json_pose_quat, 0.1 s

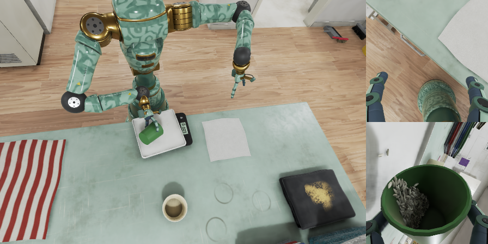R 398 -84 80, 96 -5 -27, 26 44 86, 58, tips 0 -35 96, 0 34 97. L 358 342 133, 32 15 -94, 41 -91 0, 83, tips 0 50 96, 0 -49 97. Camera 683 -156 782, -36 26 -89, 39 91 11
{"right": {"position": [0.398, -0.084, 0.080], "rotation": [0.523, 0.435, 0.667, 0.304], "gripper": 0.058, "thumb": [0.000, -0.035, 0.096], "index": [0.000, 0.034, 0.097]}, "left": {"position": [0.358, 0.342, 0.133], "rotation": [0.039, -0.962, -0.209, -0.173], "gripper": 0.083, "thumb": [0.000, 0.050, 0.096], "index": [0.000, -0.049, 0.097]}}

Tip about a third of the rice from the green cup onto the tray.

{"right": {"rotation": [0.524, 0.435, 0.666, 0.304], "gripper": 0.043, "thumb": [0.000, -0.015, 0.094], "index": [0.000, 0.004, 0.091]}, "left": {"thumb": [0.000, 0.049, 0.096]}}
